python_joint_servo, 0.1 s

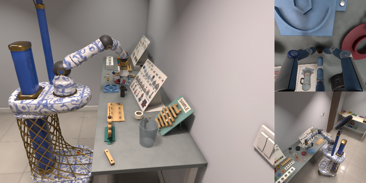R joints -6 55 43 90 -45 54 4, 493 289 23, 1 -1 -100, 49 87 0, 26, tips 0 -22 146, 18 11 145, -17 10 145. Torso joints 573. Base. Camera 375 -1176 701, 15 88 -45, 99 -14 5
arm.servo_j([-0.101, 0.959, 0.754, 1.563, -0.784, 0.942, 0.065])
arm.gripper.move(0.026)
arm.move_thumb(0.000, -0.022, 0.146)
arm.move_index(0.018, 0.011, 0.145)
arm.move_middle(-0.017, 0.010, 0.145)
torso.move(0.573)
base.move(0.000, 0.000, 0.000)

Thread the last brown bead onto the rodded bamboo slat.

arm.servo_j([-0.108, 0.976, 0.740, 1.566, -0.795, 0.920, 0.072])
arm.gripper.move(0.028)
arm.move_index(0.018, 0.010, 0.146)
